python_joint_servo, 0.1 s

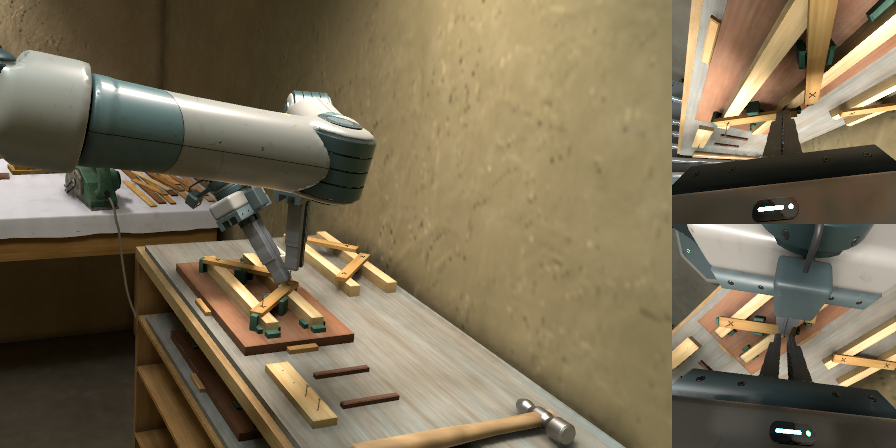R joints 80 8 -85 79 80 -91 -59, 635 44 104, -1 0 -100, 76 65 -1, 12. L joints 60 39 -75 115 52 -61 25, 621 60 72, 39 -46 -80, 76 65 0, 0. Torso joints 799. Base. Camera -34 -1132 582, 51 81 -29, 85 -51 9
right.servo_j([1.399, 0.136, -1.490, 1.384, 1.402, -1.595, -1.036])
right.gripper.move(0.012)
left.servo_j([1.052, 0.685, -1.317, 1.999, 0.912, -1.057, 0.440])
left.gripper.move(0.000)
torso.move(0.799)
base.move(0.000, 0.000, 0.000)

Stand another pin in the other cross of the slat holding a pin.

right.servo_j([1.399, 0.138, -1.492, 1.391, 1.395, -1.592, -1.030])
right.gripper.move(0.000)
